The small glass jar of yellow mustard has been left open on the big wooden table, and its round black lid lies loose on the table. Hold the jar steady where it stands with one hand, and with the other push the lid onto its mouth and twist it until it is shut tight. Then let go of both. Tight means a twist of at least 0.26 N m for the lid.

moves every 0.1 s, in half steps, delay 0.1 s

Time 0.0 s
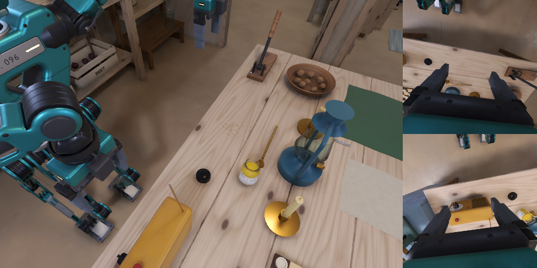C552 R455607301500600500548500588094e390562267 L509590416500600500548500588094e456541467

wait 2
L503500500500500497500
L507502499502502493500
L511502500502504490500
L516502499502504487500
L521502499502504482500
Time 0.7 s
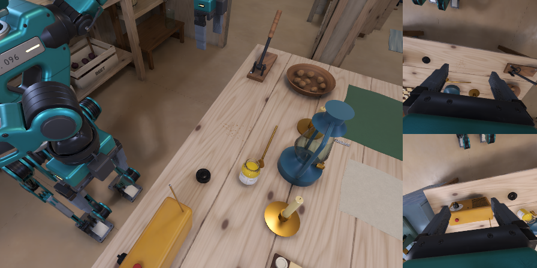C552 R455607301500600500548500588094e390562267 L511590416507600501550495587094e456541468

L526500495504506477500
L530496494504510475500
L533494491504512469500
L533490489504514466500
L535484484504518463500
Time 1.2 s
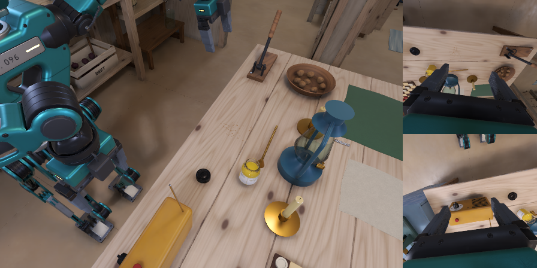C552 R455607301500600500548500588094e390562267 L520589414534594503554478581094e454540469

L536478477501522460500
L534474469502526458500
L528466460502530455500
L520458451502534452500
L511452441502540452500
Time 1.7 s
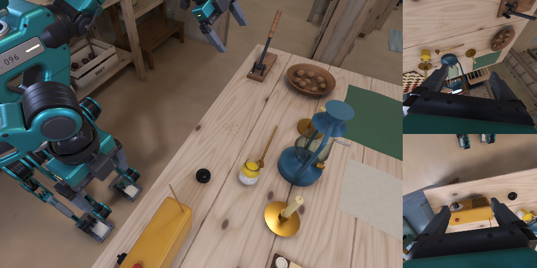C552 R455607301500600500548500588094e390562267 L528582406565575494559455567094e453540471

L498448431503544451500e488496511
L480446420502550449500e485494511
L459444412502554449500e485500514
L441446413503558451500e487506515
L423452414505560452500e487506518
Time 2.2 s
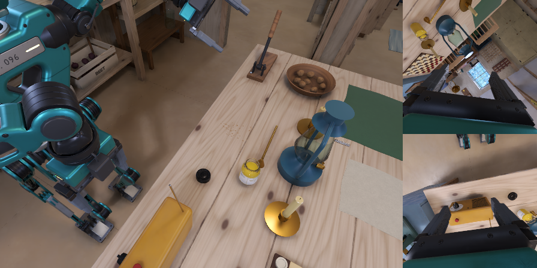C552 R455607301500600500548500588094e390563267 L520566382582536455553422534094e449540475

L405458419505562452500e488508519
L398466431506562454500e488514522
L394476448507560455500e486520526
L395486463507556458500e486526529
L405494479507552461500e487532533
